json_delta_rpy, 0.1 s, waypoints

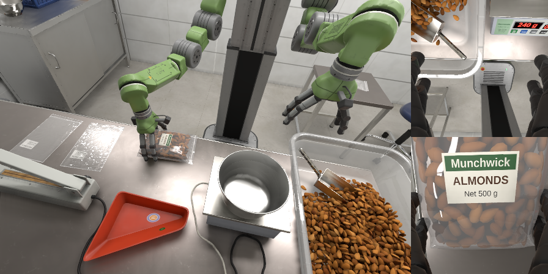R 600 -325 22, -1 18 -98, 100 8 0, 126, tips 18 -77 145, 18 76 145, -18 77 145, -18 -76 145. L 612 171 273, 0 0 -100, 0 -100 0, 126, tips 18 74 147, 18 -74 147, -18 -74 147, -18 74 147. Camera 1091 -74 653, -67 -8 -74, -19 98 7

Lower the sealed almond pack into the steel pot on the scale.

{"right": {"position": {"x": -0.3, "y": -0.1, "z": -0.3}, "rotation": {"roll": -0.5, "pitch": 0.2, "yaw": -0.5}, "thumb": {"thumb_x": 0.0, "thumb_y": 2.4, "thumb_z": 1.7}, "index": {"index_x": 0.0, "index_y": -3.3, "index_z": 1.6}, "middle": {"middle_x": 0.0, "middle_y": -5.0, "middle_z": 1.0}, "ring": {"ring_x": 0.0, "ring_y": 3.3, "ring_z": 1.6}}, "left": {"position": {"x": 0.6, "y": -0.2, "z": 0.5}, "rotation": {"roll": 0.0, "pitch": -0.1, "yaw": 0.0}}}
